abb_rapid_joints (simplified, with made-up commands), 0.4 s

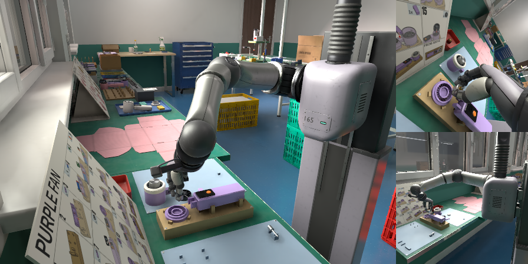R joints 103 6 55 57 101 103 -32, 558 -93 82, -2 0 -100, -27 -96 1, 11, tips 13 27 104, 19 47 105, 5 53 106, -8 36 47. Torso joints 663. Base. Camera 878 379 448, -59 -73 -35, -78 63 1
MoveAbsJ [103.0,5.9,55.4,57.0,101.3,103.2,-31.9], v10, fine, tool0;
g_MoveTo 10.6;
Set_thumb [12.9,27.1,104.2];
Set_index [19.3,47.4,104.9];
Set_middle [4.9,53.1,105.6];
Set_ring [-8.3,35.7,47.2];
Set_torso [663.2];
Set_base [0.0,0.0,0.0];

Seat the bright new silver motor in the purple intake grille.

MoveAbsJ [99.1,2.2,55.0,49.9,100.9,102.2,-32.6], v80, fine, tool0;
g_MoveTo 0.0;
Set_thumb [13.0,39.3,100.3];
Set_index [18.6,43.6,103.7];
Set_middle [4.7,44.3,101.8];
Set_ring [-8.3,35.0,47.5];
